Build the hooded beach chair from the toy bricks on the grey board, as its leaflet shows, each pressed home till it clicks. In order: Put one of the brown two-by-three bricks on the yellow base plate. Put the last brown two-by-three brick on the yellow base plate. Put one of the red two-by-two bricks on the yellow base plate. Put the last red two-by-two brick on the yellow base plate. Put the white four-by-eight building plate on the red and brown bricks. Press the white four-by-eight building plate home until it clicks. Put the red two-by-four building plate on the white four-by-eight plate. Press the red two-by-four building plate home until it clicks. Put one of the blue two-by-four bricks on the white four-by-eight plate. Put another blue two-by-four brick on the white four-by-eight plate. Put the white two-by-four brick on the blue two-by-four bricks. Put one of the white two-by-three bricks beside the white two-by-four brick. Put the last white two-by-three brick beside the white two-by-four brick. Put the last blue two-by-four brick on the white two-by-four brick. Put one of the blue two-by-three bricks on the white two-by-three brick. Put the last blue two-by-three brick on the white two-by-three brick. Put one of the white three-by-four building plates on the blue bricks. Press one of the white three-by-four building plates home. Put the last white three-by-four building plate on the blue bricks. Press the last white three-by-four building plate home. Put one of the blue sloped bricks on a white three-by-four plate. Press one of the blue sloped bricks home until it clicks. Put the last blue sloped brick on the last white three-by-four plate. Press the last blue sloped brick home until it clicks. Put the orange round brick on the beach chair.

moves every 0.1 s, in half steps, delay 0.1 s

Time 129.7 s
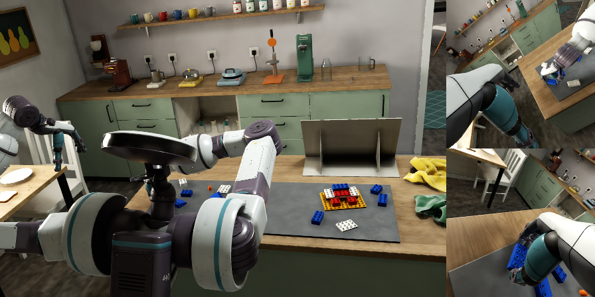C525 R393728627500600500466500594059t521518653i534597655m510597655e513648576 L339643577500600500471500404119t521514652i530370654m506370654e260658496

R588452492500504500500e576462465
R609468488498506501500
R620480488497506499500
R625492488499506498500
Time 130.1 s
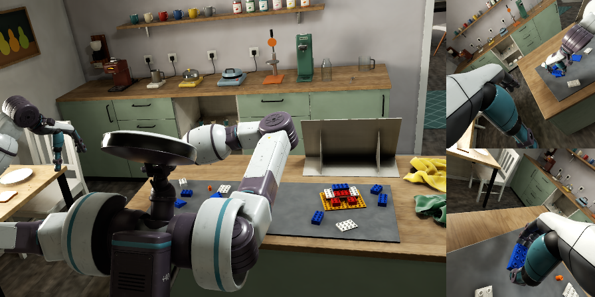C525 R413717625500600500470499595059t521518653i534597655m510597655e535640566 L339643576500600500471500404119t521514652i530370654m506370654e260658496

R625496488499506498500e602494437
R627498487497506499500e601498431
R624494486498506501500t502515498i499493499m499493498e597502426
R624494486500508500500e589500422
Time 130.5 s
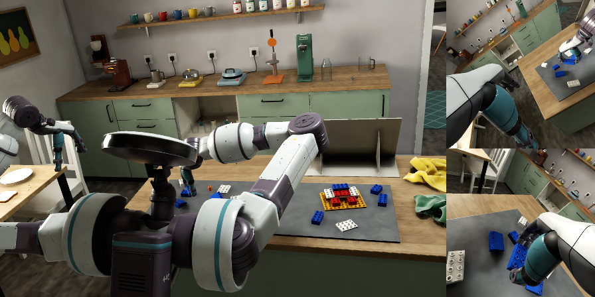C525 R440716623500600500474499596059t521518653i534597655m510597655e557640551 L339643577500600500471500404119t521514652i530370654m506370654e260658496

R627498487499508498500e583500418
R625496488497508499500
R622494487497508499500
R625494488499508498500e568510412
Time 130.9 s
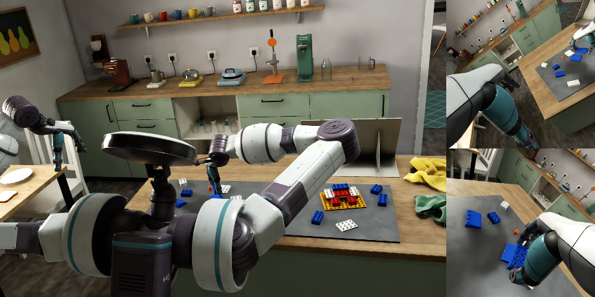C525 R468715620500600500479500598059t522518653i534597655m509597654e575642533 L339643577500600500471500404119t521514652i530370654m506370654e260659497

R625496488499508498500e562508410
R624496486500508500500e555510408
R624496486500508500500e551516408
R625494488499508498500e545518410
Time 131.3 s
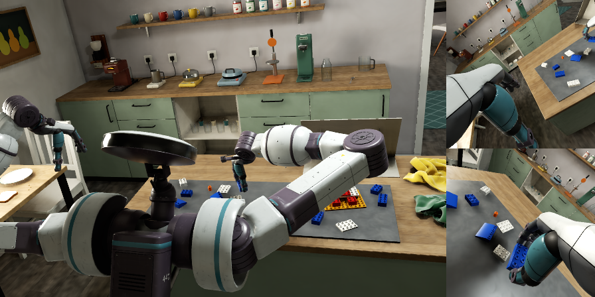C525 R495714617500600501485499599059t522518653i534597655m509597654e588645512 L339643576500600500471500404119t521514652i530370654m506370654e260659496

R625494488499508498500e538516413
R625494488499508498500e531516418
R625494488498508501500e528518420
R624494486498508501500e523518424
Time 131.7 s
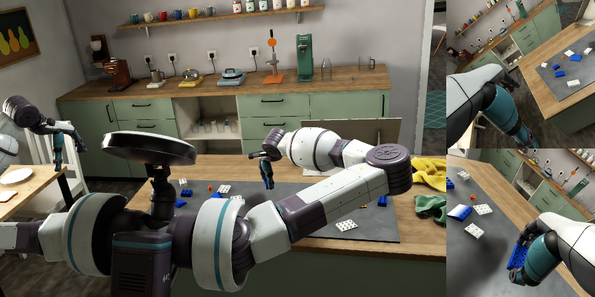C525 R519712615500600501490499600059t522518653i534597655m509597654e594648498 L339643577500600500471500404119t521514652i530370654m506370654e260659496

R624496486499508498500e519518430
R624494486501508497500e516518433
R625494488499508498500e512516439 Le500502504
R625496488500508500500e509514447
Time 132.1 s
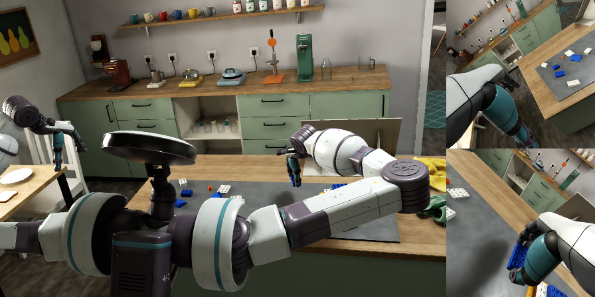C525 R550711611500600500497500600059t522518653i534597655m509597654e599653479 L339643577500600500471500404119t521514652i530370654m506370654e260658496

R625496488500508500500t500515498e507516449
R624494486499506498500e505514459
R622498487499506498500e503512466
R616502487499506498500e502508473
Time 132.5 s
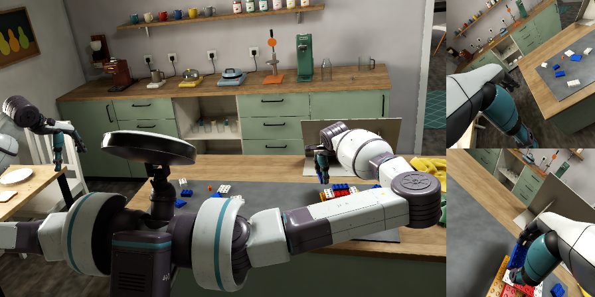C525 R577710609500600500501500600059t522518653i534597655m509597654e600656469 L339643576500600500471500404119t521514652i530370654m506370654e260659497

R604508490499506498500
R583520492
R560532493
R533534497501502497500
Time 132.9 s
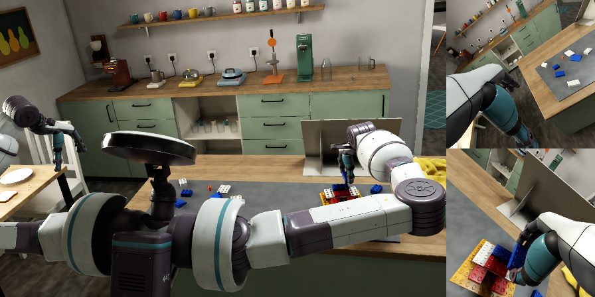C525 R597713607500600500504500600059t522518653i534597655m509597654e601659466 L339643577500600500471500404119t521514652i530370654m506370654e260659497

R513528499
R502516499
hold
hold
